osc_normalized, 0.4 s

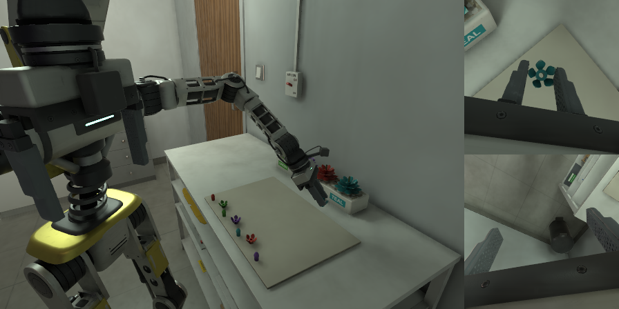R 348 -203 450, 0 0 -100, 0 100 0, 110. L 573 353 109, 59 -4 -81, -7 -100 0, 33. Base. Camera 583 -373 583, -37 83 -41, 92 38 -5

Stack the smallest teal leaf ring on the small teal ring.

[0.000, 0.000, 0.000, 0.000, 0.000, 0.000, -1.00, 0.248, 0.530, 0.165, 0.014, -0.001, 0.288, 0.48, 0.000, 0.000, 0.000]
